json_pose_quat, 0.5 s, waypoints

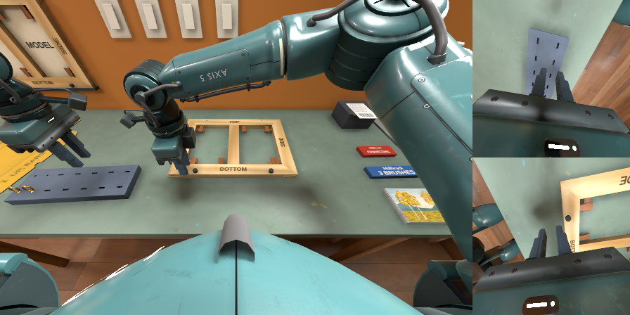R 371 135 902, 2 0 -100, 100 6 2, 20. L 366 377 940, 1 0 -100, -100 -5 -1, 20. Base. Head 0 47. Camera 109 0 1217, 68 0 -73, 0 -100 0
{"right": {"position": [0.371, 0.135, 0.902], "rotation": [0.009, 0.687, 0.727, 0.008], "gripper": 0.020}, "left": {"position": [0.366, 0.377, 0.940], "rotation": [0.001, -0.725, 0.689, -0.004], "gripper": 0.020}, "base": [0.000, 0.000, 0.000], "head": [0.000, 0.822]}

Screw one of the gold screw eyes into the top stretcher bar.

{"right": {"position": [0.370, 0.135, 0.902], "rotation": [0.011, 0.688, 0.725, 0.014]}, "base": [0.000, 0.014, 0.000]}
